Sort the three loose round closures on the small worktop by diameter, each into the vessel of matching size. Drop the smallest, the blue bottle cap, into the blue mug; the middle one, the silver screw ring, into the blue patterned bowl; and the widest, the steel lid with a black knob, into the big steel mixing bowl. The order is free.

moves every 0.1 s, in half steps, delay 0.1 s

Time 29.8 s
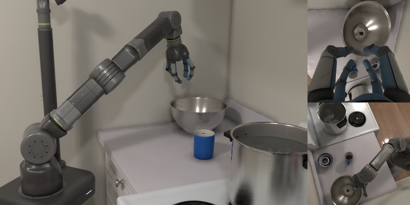C516 R532582653524595517585488448040t500472646i528500647m500528646r472500647e460567586

hold
hold
hold
hold
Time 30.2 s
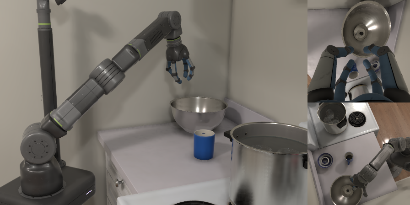C516 R532582653524595517585488448040t500472646i528500647m500528646r472500647e460567586

hold
hold
hold
hold
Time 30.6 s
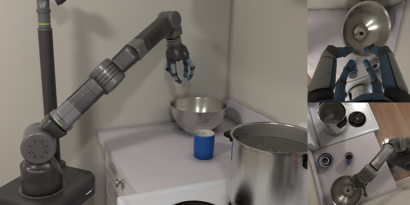C516 R532582653524595517585488448040t500472646i528500647m500528646r472500647e460567586

done
